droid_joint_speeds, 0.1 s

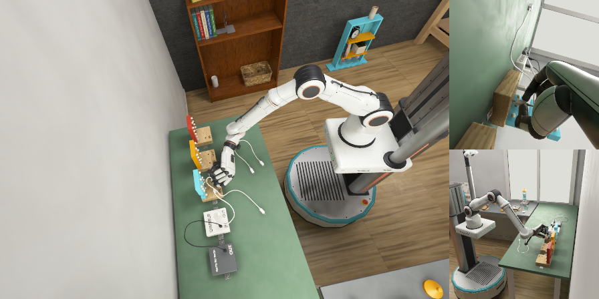R joints 1 53 87 -62 -76 -10, 800 224 846, 81 45 -39, -46 89 8, 0, tips 25 51 154, 26 79 156, 9 64 89, -14 61 80, -31 59 72. Torso joints 478. Base. Camera 600 609 1818, 12 -50 -86, -99 -2 -12

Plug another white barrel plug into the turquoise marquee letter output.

[0.00, 0.06, -0.03, 0.01, 0.00, -0.02, 1.00, 0.000, 0.000, 0.000, 0.000, 0.000, 0.000, 0.000, 0.000, 0.000, 0.000, 0.000, 0.000, 0.000, 0.000, 0.000, 0.000, 0.000, 0.000, 0.00]
